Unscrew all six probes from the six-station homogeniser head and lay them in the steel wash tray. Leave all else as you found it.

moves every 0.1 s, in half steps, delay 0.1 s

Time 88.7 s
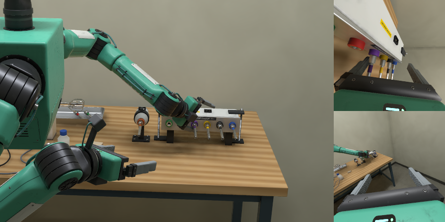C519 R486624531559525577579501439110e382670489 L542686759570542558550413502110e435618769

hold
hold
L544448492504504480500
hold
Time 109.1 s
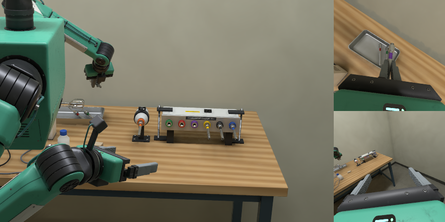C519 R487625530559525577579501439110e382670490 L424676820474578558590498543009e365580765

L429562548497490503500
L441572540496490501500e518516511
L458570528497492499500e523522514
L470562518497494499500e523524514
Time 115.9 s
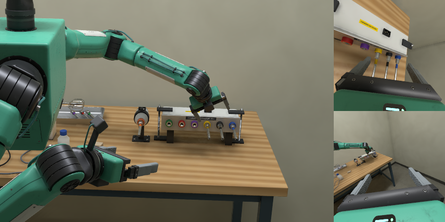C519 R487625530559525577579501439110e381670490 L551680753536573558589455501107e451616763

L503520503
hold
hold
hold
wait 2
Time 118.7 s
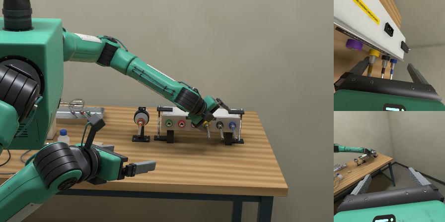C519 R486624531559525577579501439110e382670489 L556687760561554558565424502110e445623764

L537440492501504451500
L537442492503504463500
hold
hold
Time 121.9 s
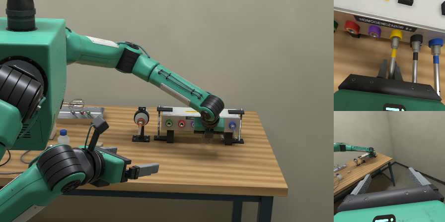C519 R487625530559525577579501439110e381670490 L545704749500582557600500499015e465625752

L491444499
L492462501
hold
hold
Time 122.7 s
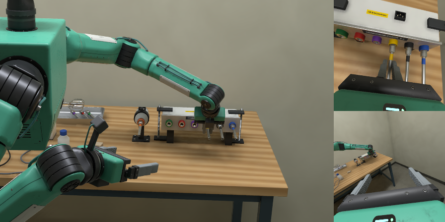C519 R487625530559525577579501439110e381670490 L545695749501582557600500499013e464621755

L508532498
L506542498
L502540499
L491528499
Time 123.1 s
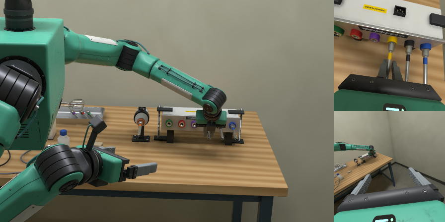C519 R487625530559525577579501439110e382670490 L546700748500582557600501500015e466624752

L481510500
L482484502
L488464502
L491456499
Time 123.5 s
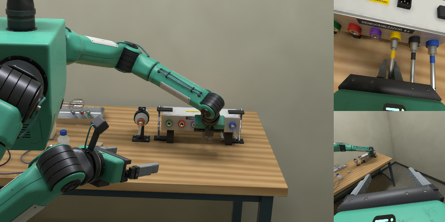C519 R487625530559525577579501439110e381670490 L545702748500582557600500499014e465624753

L494454500
L504468499
L515486500e519494488
L516512497e520504483
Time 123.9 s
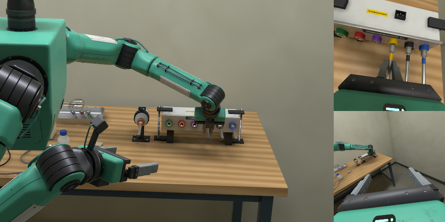C519 R487625530559525577579501439110e381670490 L545695748500582557600500499013e464622754

L508530499e516514484
L506544498e508518487
L504542499
L491526499
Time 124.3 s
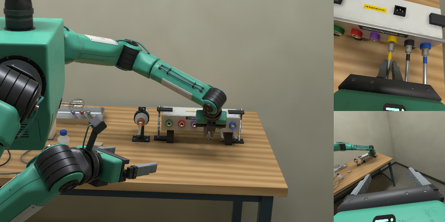C519 R487625530559525577579501439110e381670490 L546700748500582557600500500015e466624751

L481508500
L482484502
L488466502
L491454499
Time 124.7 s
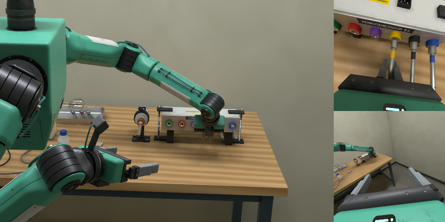C519 R487625530559525577579501439110e381670490 L545702748500582557600500499014e465624753

L491454499
L491468499
hold
hold
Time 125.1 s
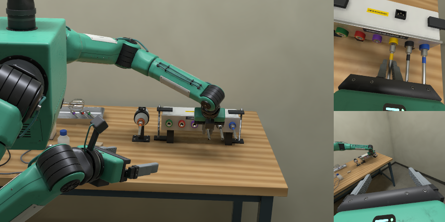C519 R487625530559525577579501439110e381670490 L545695748501582557600499499015e464621755

hold
L504494501
L515496500
L514510498
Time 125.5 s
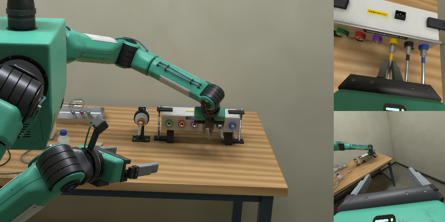C519 R487625530559525577579501439110e381670490 L546694748501582557600500499013e465621754

L508528498
L506536498
L502534499
L492524500
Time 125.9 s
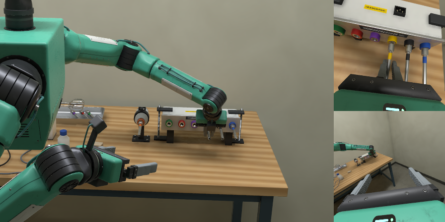C519 R487625530559525577579501439110e381670490 L546699748500582557600501500015e466624752

L481508500499502498494
L481486500
L487470500500500500500
L487458500
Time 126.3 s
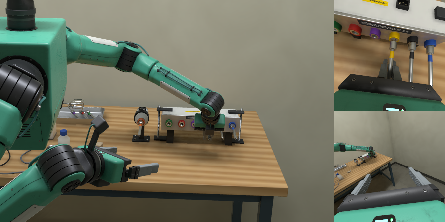C519 R488625530559525577579501439110e381670490 L546700747501582557600500499010e464623753

L489458499
L496472499
L500488500500500500490
L504496501e511494494
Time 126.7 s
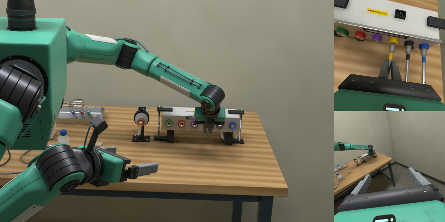C519 R487625530559525577579501439110e381670490 L545694747501582557600500499010e464622754

hold
hold
L498498501501500497500
L498498501501500483500
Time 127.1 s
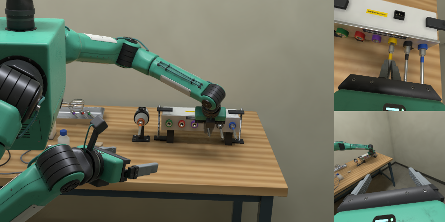C519 R487625530559525577579501439110e381670490 L546694747501582557600500499009e464621754

L498498501500500468500
L498498501498500461500
L500496500498500461500
L500496500500500460500
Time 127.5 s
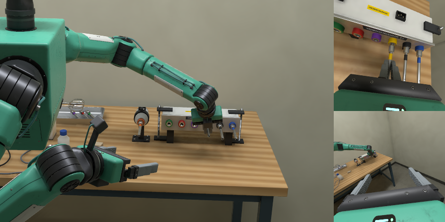C519 R487625530559525577579501439110e381670490 L546694747516581557598481499009e459621758

L500496500500498460500
L499496498499500458500
L499496498499500458500
L501496497500500460500
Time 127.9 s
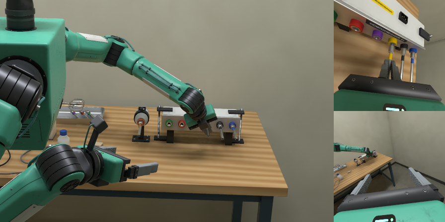C519 R487625530559525577579501439110e381670490 L546694747541571557587450499009e449622763

L501496496500500460500
L501496496500500460500
L501496496501500462500
L497496497500500475500
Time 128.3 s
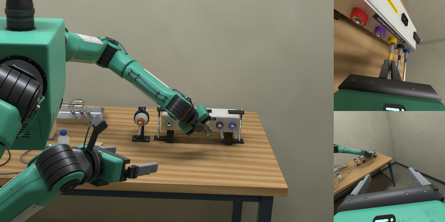C519 R487625530559525577579501439110e381670490 L547694747558559556572430500009e445624764

Le500498500
hold
hold
L498490492501498504500
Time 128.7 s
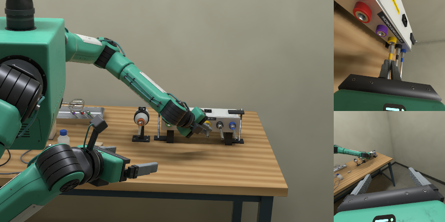C519 R487625530559525577579501439110e381670490 L546694746564552556563423499009e443625765

L497478484501498508500
L494462487500496515500
L490452495500496521500
L487438498503494529500
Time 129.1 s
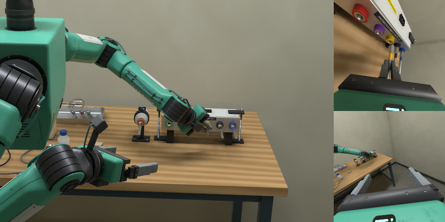C519 R487625530559525577579501439110e381670490 L546690744560556558568426500009e445623764

L485428500502492533500
L482422502501492537500
L473422507502490539500
L452430520503490537500
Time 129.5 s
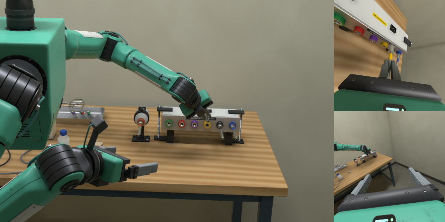C519 R487625530559525577579501439110e381670490 L543676744543567561583444503009e447617765

L431442534502488533500
L413466549500488525500
L400490557499490517500
L396504562499492511500
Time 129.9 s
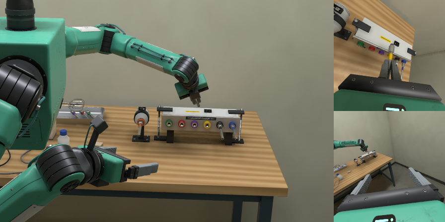C519 R487625530559525577579501439110e381670490 L531665750522574564593464510009e443611768

L398508562499492509500
L399508559499490509500
L399510557501490508500
L401508559501492508500
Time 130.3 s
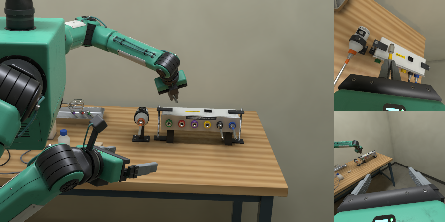C519 R487625530559525577579501439110e381670490 L507667765511576564594472517009e419604774

L399510559499492509500
L399508557499490509500
L399508557499490509500
L399508557499492509500e417468495
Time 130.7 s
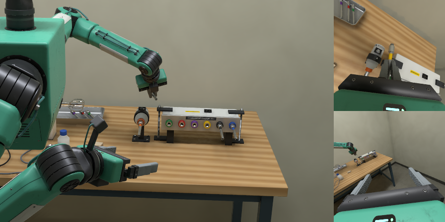C519 R487625530559525577579501439110e381670490 L486669777503577564595478523009e401595775

L399508559499492509500e417466489
L401508559499492509500e426464486
L399510557499492509500e429460483
L399508557500492506500e428464479
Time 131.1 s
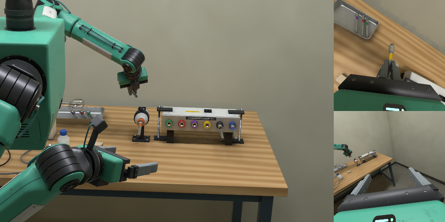C519 R487625530559525577579501439110e382670490 L468671788495578563595483528009e388590773

L399506559501492508500
L399508559499490509500
L400508557499490509500
L400508557499492509500
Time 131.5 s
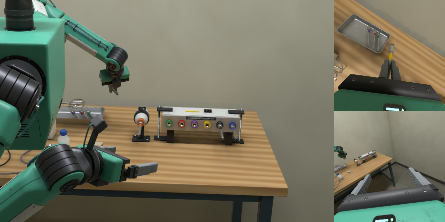C519 R487625530559525577579501439110e382670490 L447674801487578561593489534009e375582769

L400508557499492509500e455474477
L400510557498492507500
L402514556500492506500
L404524556498490507500
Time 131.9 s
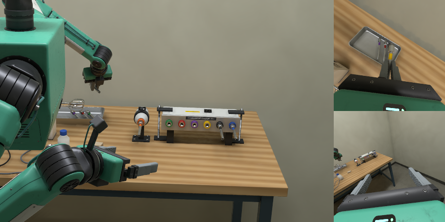C519 R487625530559525577579501439110e382670489 L426676813479578559592495540009e366576764

L409536552497490505500e490498495
L418550545497490503500e499510503
L426560538496490501500e509520510
L444562528496490499500
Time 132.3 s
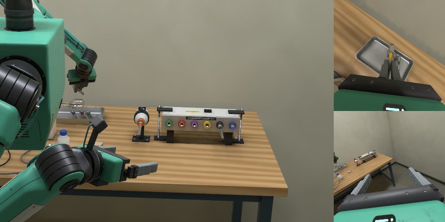C519 R487625530559525577579501439110e382670490 L404686825471578555588500547009e365576763

L460558519497492499500
L474544510497494499500
L483530505497496499500
L492514502
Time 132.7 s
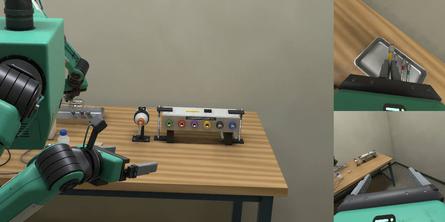C519 R487625530559525577579501439110e382670490 L396697829469580552586500552009e369580766

L496502499
hold
hold
hold
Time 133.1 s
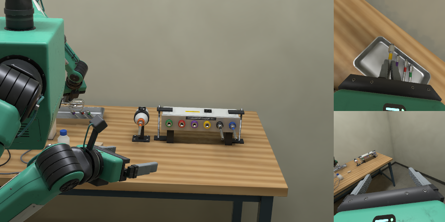C519 R487625530559525577579501439110e382670490 L396698830469580551585500552009e369580766

hold
L501498497
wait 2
L501496497
hold
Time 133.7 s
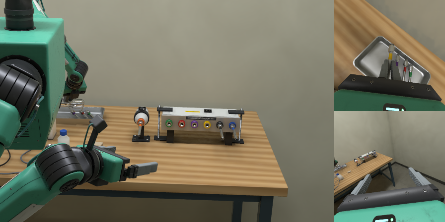C519 R487625530559525577579501439110e382670490 L396699830469580551585500552009e370580766

hold
L492510501
L483522505
L482532508e513518508
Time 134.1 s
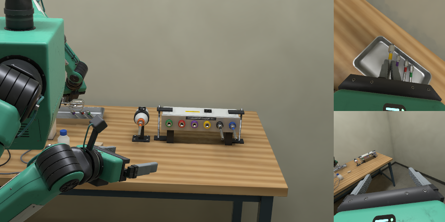C519 R487625530559525577579501439110e382670490 L395700830469580551585500552009e370580767

L483536507e516522510
L489538504e523524512
L494538500e527522512
L497532497e525520511
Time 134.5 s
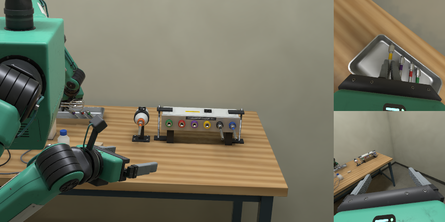C519 R487625530559525577579501439110e382670490 L392708832469580551586500552009e374584769

L499526498
L499518498
L499512498500500500510
L497504497500498500506
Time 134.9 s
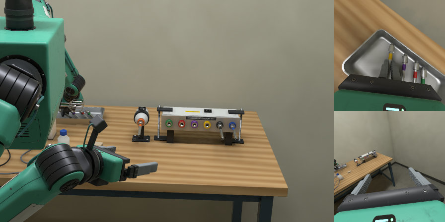C519 R487625530559525577579501439110e381670490 L392714832469580551586500552012e378588771

L499500496
hold
hold
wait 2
L501480497
